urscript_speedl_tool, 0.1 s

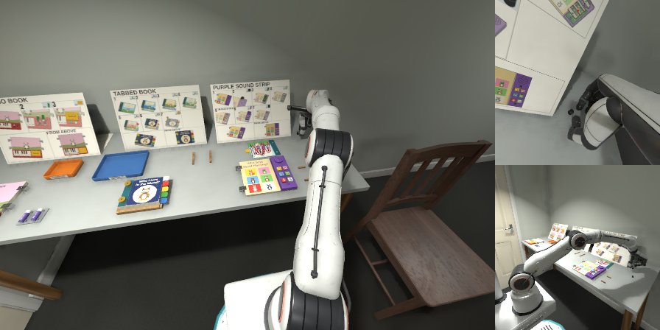R 307 620 896, 0 100 0, 21 0 98, 6, tips 25 47 155, 26 86 157, 9 61 105, -14 57 94, -30 56 85. Base. Camera 639, 0 70 71, 100 0 0

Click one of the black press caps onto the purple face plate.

speedl(in_tool([0.032, 0.043, 0.027, 0.01, -0.04, -0.01]), a=5)
rq_move(244)
set_thumb([0.000, 0.000, 0.000])
set_index([0.000, 0.000, 0.000])
set_middle([0.000, 0.000, 0.000])
set_ring([0.000, 0.000, 0.000])
set_little([0.000, 0.000, 0.000])
set_base([0.000, 0.000, 0.00])
